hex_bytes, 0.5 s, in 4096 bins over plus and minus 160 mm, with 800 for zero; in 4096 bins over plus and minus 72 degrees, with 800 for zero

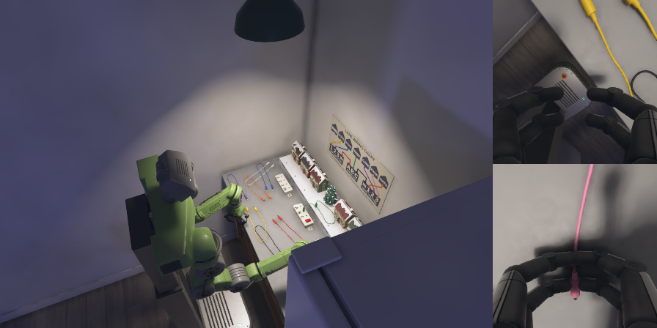R 159 1535 711, 0 100 0, 23 0 -97, 0, tips 18 -5 130, 18 6 130, -18 11 129, -18 -11 129. L -148 1481 1016, 0 100 0, 95 0 -33, 25, tips 19 21 131, 18 -21 131, -18 -21 131, -18 21 131. Base. Camera 1532, -5 71 70, 100 7 0

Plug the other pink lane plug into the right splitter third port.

8287F959D7F680981CFF8800800800800800800800800800800800800800800800800800800CCB800800800800800800800800800800800800800800800
